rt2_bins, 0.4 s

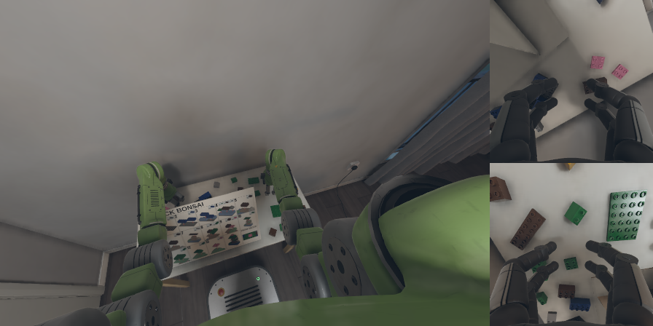R 501 -274 71, 0 0 -100, -98 19 0, 44, tips 18 -30 146, 18 30 147, -18 30 146, -18 -30 147. L 546 211 109, 1 -1 -100, 62 78 0, 44, tips 19 30 146, 18 -30 146, -18 -30 147, -18 30 146. Base. Camera 104 -21 907, 57 -17 -81, -29 -96 0

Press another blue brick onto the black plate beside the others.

0 128 128 128 128 128 128 166 128 128 128 128 128 128 128 128 128 128 128 128 97 200 125 126 128 205 166 128 128 128 128 128 128 128 128 128 128 128 128 128 128 128
